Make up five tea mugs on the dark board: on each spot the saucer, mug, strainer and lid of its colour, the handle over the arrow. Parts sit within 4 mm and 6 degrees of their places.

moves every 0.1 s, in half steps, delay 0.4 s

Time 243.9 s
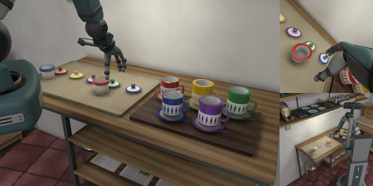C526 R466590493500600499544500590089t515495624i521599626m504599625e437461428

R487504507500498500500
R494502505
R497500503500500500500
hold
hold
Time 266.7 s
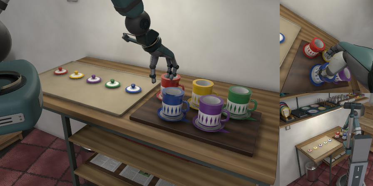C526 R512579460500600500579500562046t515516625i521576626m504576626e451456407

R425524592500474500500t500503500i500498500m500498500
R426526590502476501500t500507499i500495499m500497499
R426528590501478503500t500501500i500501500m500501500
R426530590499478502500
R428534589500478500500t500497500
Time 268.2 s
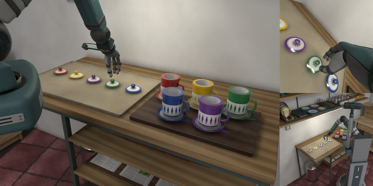C526 R464601520500600500536500593029t515525624i521568625m504569625e439477443

hold
hold
hold
R500510500
R500522500
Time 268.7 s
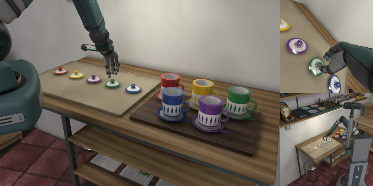C526 R464601521500600500536500593029t515525624i521568625m504569625e438477444

R500534500
R501538498
R501530498
R500516500
R500506500
hold
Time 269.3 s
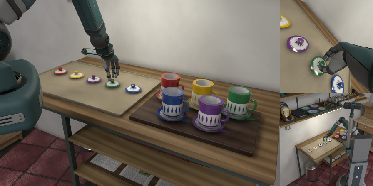C526 R464608521500600500536501593029t515525624i521568625m504569625e439482447

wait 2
Rt500505500i500496500m500495500
hold
Ri500496500m500495500
Rt500504500i500495500m500495500
Rt500503500m500495500
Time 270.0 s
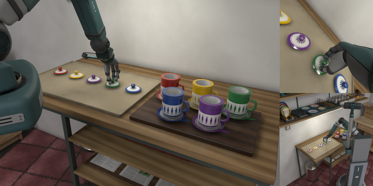C526 R464610521500600500536500593029t515525624i521568625m504569625e440483448

Rt500503500i500495500m500495500
Rt500501500i500495500m500495500
Ri500499500m500499500
Rt501507498i500497499m500498499
Rt501513496i500495497m500498498
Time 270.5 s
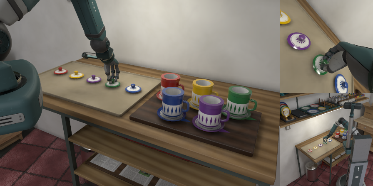C526 R464610521500600500536500593016t515531624i521562625m504561626e440483448

Rt501514496i500493497m500496498
Rt501513496i499492497m501495498
hold
hold
Rm500495498
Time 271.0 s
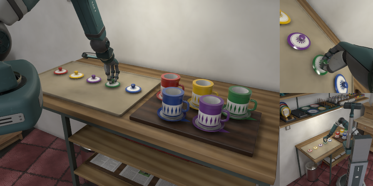C526 R464610521500600500536500593013t516532624i521560625m504560625e440483448

hold
R500492500
R503478499
R516462490500504500500
R534448477500508500500
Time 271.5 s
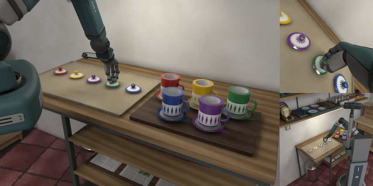C526 R464610521500600500536500593012t516533624i521560625m504560625e440483448

R557438465500512500500
R572436456500516500500
R583438448500518500500
R588442446500520500500
R591446444500520500500
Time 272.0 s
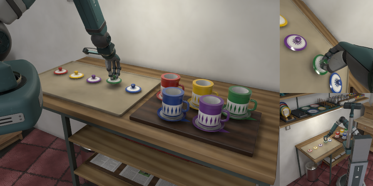C526 R470600517500600500540500591012t516533624i521560625m504559625e441476441

R593450443500520500500
R596454440500522500500t499512497
R596458440500522500500
R596462440498520499500
R599466439498520499500
